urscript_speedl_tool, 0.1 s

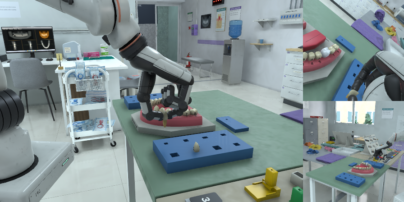R 33 213 539, 1 100 -1, 95 -1 31, 0, tips 25 50 154, 26 80 156, 9 62 91, -14 58 81, -31 59 73. Base. Camera 301, -1 28 96, 100 2 0

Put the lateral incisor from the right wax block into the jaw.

speedl(in_tool([0.267, 0.059, -0.039, 0.00, 0.02, -0.73]), a=5)
rq_move(254)
set_thumb([0.000, 0.000, 0.000])
set_index([0.000, 0.000, 0.000])
set_middle([0.000, 0.015, -0.011])
set_ring([-0.005, 0.009, -0.006])
set_little([0.000, 0.000, 0.000])
set_base([0.000, 0.000, 0.00])
